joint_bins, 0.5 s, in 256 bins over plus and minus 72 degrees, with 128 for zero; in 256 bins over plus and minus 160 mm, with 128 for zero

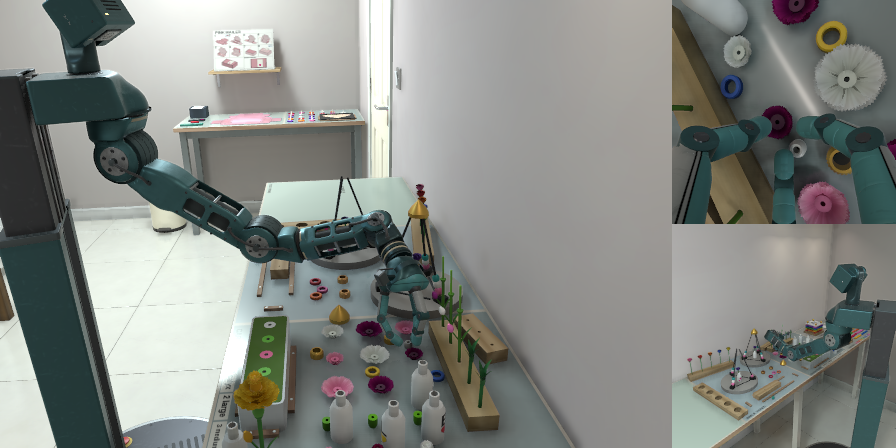R joints 27 50 54 -61 -71 -125, 549 -423 33, -12 -49 -87, -15 87 -47, 27, tips 0 -22 153, 19 11 152, -19 11 152. Torso joints 531. Base. Camera 115 -1187 620, 33 87 -36, 93 -36 -3

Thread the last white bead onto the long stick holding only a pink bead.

128 128 128 128 126 129 46 128 128 128 128 128 128 128 128 128 128 128 128 128
